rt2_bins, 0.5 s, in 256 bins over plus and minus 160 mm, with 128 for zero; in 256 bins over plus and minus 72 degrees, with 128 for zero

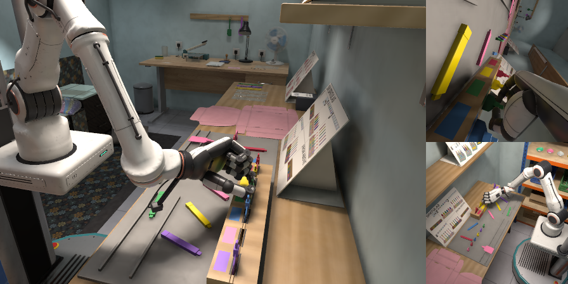R 727 -70 905, 94 1 -35, 0 100 4, 4, tips 24 49 154, 26 83 156, 9 64 89, -14 61 80, -31 60 72. Base. Camera 743 -712 1315, -18 89 -42, 98 21 3

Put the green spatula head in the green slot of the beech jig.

0 128 128 128 128 128 128 230 128 122 128 127 134 128 128 127 135 128 125 134 128 126 133 128 128 128
